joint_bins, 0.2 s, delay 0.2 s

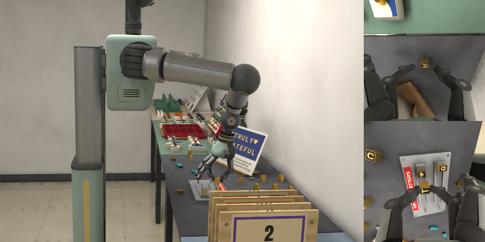R joints 85 25 -111 110 -71 -2 -6, 383 -91 77, -17 0 -99, -99 0 17, 15, tips 0 -16 145, 23 79 145, 0 16 146, -23 79 145. L joints 86 41 -123 53 -62 18 -79, 590 471 52, -6 1 -100, 99 -9 -6, 38, tips 0 29 145, 23 -103 129, 0 -27 146, -23 -103 129. Torso joints 811. Base. Camera 52 -1687 611, 11 98 -19, 99 -11 2

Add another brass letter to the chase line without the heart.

128 128 128 128 128 128 128 0 128 128 128 128 128 128 128 128 128 128 128 128 128 128 128 129 128 127 129 78 128 128 128 128 128 128 128 128 128 128 128 128 128 128 128 128
